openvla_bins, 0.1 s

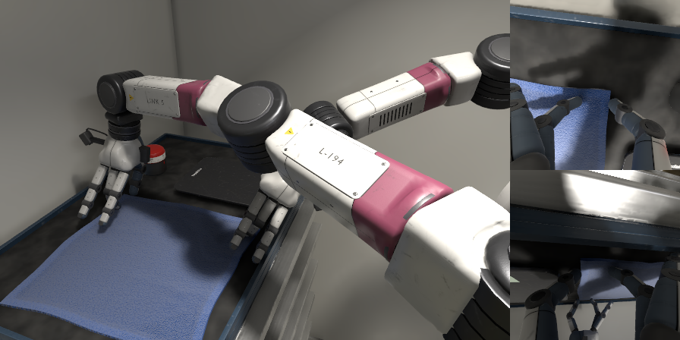R -10 98 746, -54 72 44, -11 46 -88, 40, tips 0 -30 145, 23 101 131, 0 28 146, -23 101 131. L -277 55 825, -16 85 50, 32 -44 84, 39, tips 0 30 145, 23 -103 129, 0 -27 146, -23 -103 129. Camera 1425, 0 -88 -48

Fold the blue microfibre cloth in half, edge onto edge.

128 128 128 128 128 128 45 128 129 128 128 128 128 128 127 128 128 128 128 128 128 128 128 128 128 66 128 127 128 128 128 128 128 129 128 128 128 128
